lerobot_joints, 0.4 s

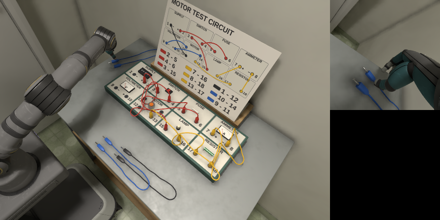R joints 23 54 55 71 -24 40 -54, 628 155 46, 24 -10 -97, 37 93 -1, 13, tips 13 22 104, 13 57 106, 5 37 62. Torso joints 427. Base. Camera 219 -493 744, 42 33 -84, 67 -74 4
{"j1.pos": 23.0, "j2.pos": 54.3, "j3.pos": 54.9, "j4.pos": 70.6, "j5.pos": -24.4, "j6.pos": 39.6, "j7.pos": -54.1, "grip.pos": 16, "thumb_x.pos": 12.8, "thumb_y.pos": 21.5, "thumb_z.pos": 104.2, "index_x.pos": 12.8, "index_y.pos": 57.2, "index_z.pos": 105.5, "middle_x.pos": 5.1, "middle_y.pos": 36.9, "middle_z.pos": 61.8, "t1.pos": 426.9, "forward.pos": 0.0, "left.pos": 0.0, "turn_left.pos": 0.0}

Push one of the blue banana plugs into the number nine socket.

{"j1.pos": 23.0, "j2.pos": 54.7, "j3.pos": 55.1, "j4.pos": 70.7, "j5.pos": -24.3, "j6.pos": 39.4, "j7.pos": -54.5, "grip.pos": 16, "thumb_x.pos": 12.6, "thumb_y.pos": 21.5, "thumb_z.pos": 104.3, "index_x.pos": 12.8, "index_y.pos": 57.2, "index_z.pos": 105.5, "middle_x.pos": 4.7, "middle_y.pos": 37.2, "middle_z.pos": 61.6, "t1.pos": 426.9, "forward.pos": 0.0, "left.pos": 0.2, "turn_left.pos": 0.0}
